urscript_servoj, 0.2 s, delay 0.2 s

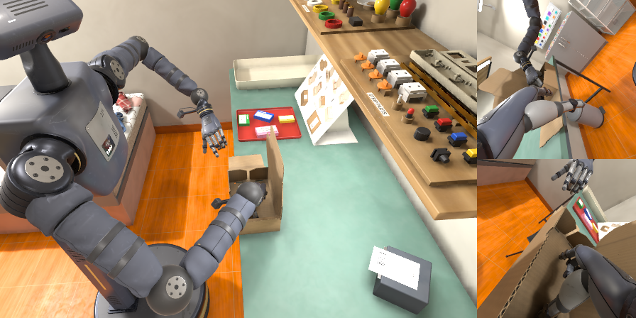R joints 50 28 -70 91 70 -52 -44, 510 -9 862, 23 1 -97, -2 100 0, 74, tips 14 -14 122, 15 106 124, 6 44 74, -10 41 66, -21 39 59. L joints 18 84 -56 112 142 -31 -119, 386 281 896, 37 -23 -90, -2 97 -25, 28, tips 72 -45 112, 17 -117 119, 4 -61 111, -14 -71 115, -29 -81 103. Torso joints 763. Base. Camera 449 -629 1664, 2 74 -68, 100 -6 -4
servoj([0.8652, 0.4904, -1.2300, 1.5802, 1.2137, -0.9008, -0.7693]) # right
rq_move(59) # right
set_thumb([0.014, -0.014, 0.122]) # right
set_index([0.015, 0.106, 0.124]) # right
set_middle([0.006, 0.044, 0.074]) # right
set_ring([-0.010, 0.041, 0.066]) # right
set_little([-0.021, 0.039, 0.059]) # right
servoj([0.3218, 1.4601, -0.9706, 1.9490, 2.4757, -0.5334, -2.0735]) # left
rq_move(180) # left
set_thumb([0.072, -0.045, 0.112]) # left
set_index([0.017, -0.117, 0.119]) # left
set_middle([0.004, -0.061, 0.111]) # left
set_ring([-0.014, -0.071, 0.115]) # left
set_little([-0.029, -0.081, 0.103]) # left
set_torso([0.763])
set_base([0.000, 0.000, 0.0000])

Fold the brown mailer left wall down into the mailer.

servoj([0.8526, 0.4784, -1.2397, 1.5409, 1.2260, -0.8916, -0.8001]) # right
rq_move(99) # right
set_thumb([0.019, -0.006, 0.125]) # right
set_index([0.018, 0.108, 0.123]) # right
set_middle([0.006, 0.044, 0.073]) # right
set_little([-0.021, 0.039, 0.058]) # right
servoj([0.3286, 1.4534, -0.9698, 1.9400, 2.4677, -0.5426, -2.0620]) # left
rq_move(63) # left
set_thumb([0.021, 0.013, 0.123]) # left
set_index([0.015, -0.105, 0.124]) # left
set_middle([0.006, -0.043, 0.074]) # left
set_ring([-0.010, -0.040, 0.066]) # left
set_little([-0.021, -0.039, 0.060]) # left
set_torso([0.762])
set_base([0.000, 0.000, 0.0004])
